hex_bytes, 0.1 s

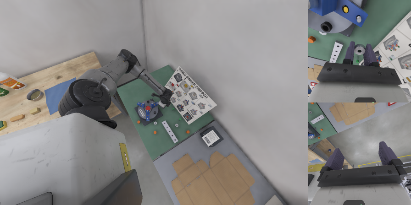R 288 222 -389, 0 100 0, 34 0 -94, 94. L 82 794 330, 0 100 0, 65 0 76, 27. Base. Head 70 66. Camera 918, 0 91 41, 100 0 0

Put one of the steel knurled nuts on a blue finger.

80080080080080080000083C7FB7E08067F574CDAF800800800800800
